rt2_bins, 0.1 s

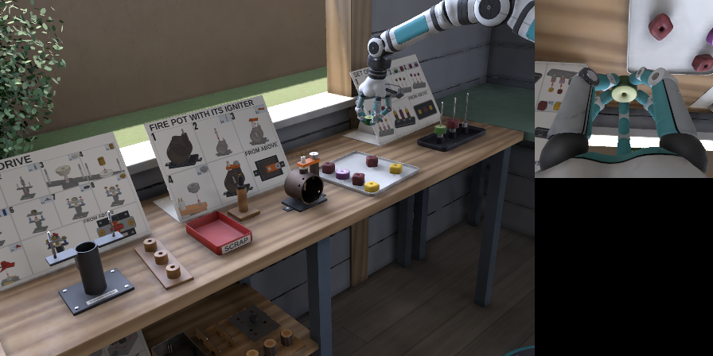R 782 -208 146, 16 -5 -99, 89 44 13, 35, tips 0 -25 147, 25 -8 147, 15 21 146, -15 21 146, -24 -8 147. Base. Camera 47 1325 665, 57 -72 -40, -80 -59 -7

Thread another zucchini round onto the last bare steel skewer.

0 118 110 136 129 129 121 223 128 128 128 128 128 128 128 128 128 128 128 128 128 128 128 128 128 128
